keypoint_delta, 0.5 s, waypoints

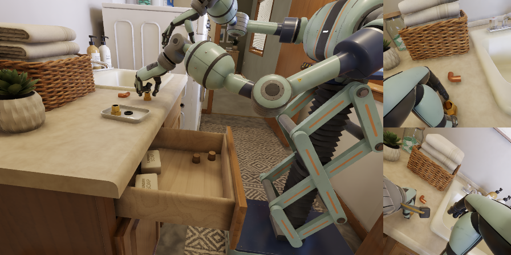R -43 45 818, 0 100 0, -100 0 10, 96, tips 15 -12 123, 21 106 124, 4 106 125, -13 107 122. L -153 208 725, -10 94 32, 96 1 27, 21, tips 15 -22 124, 15 -72 125, 7 -44 74, -10 -40 66. Camera 403, 3 42 91, 100 -7 0

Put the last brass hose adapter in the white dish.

R500500500 L500500500488500497513500504t500491500i500510500m500500500r500500500
